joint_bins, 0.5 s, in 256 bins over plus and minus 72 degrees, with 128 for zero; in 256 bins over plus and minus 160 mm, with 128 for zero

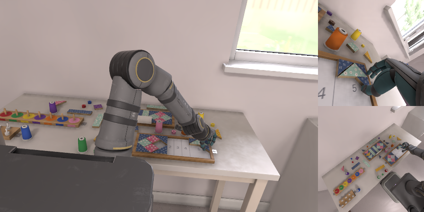R joints 3 23 -39 124 -28 -13 41, 428 -301 25, 15 -15 -98, 71 -68 21, 29, tips 12 19 104, 20 60 106, 5 60 105. Torso joints 452. Base. Camera -311 -109 567, 89 2 -46, 6 -100 7

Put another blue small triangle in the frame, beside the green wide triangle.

128 128 128 128 128 128 128 92 128 128 128 128 128 128 128 128 128 128 128 128 128
